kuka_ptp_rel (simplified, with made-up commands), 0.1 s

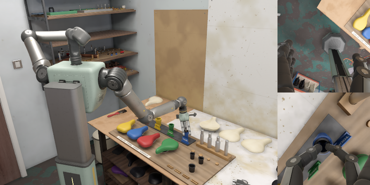R joints 19 19 26 68 10 -90 127, 502 -593 101, -2 -15 -99, -97 -22 5, 7, tips 0 -13 144, 23 102 129, 0 12 146, -23 103 129. L joints 149 43 -128 116 -79 38 -118, 450 263 537, 0 0 -100, 0 -100 0, 126, tips 0 76 145, 23 -74 147, 0 -74 147, -23 -74 147. Torso joints 870. Base. Camera -1139 -769 1059, 88 29 -36, 29 -95 -5

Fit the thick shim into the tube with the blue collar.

R: PTP_REL {A1 -0.15, A2 0.01, A3 -0.05, A4 0.68, A5 0.10, A6 -0.56, A7 -0.04}
R: GRIP(30.4)
R: SET_thumb({thumb_x 0.0, thumb_y -3.5, thumb_z -0.3})
R: SET_middle({middle_x 0.0, middle_y 3.5, middle_z -0.2})
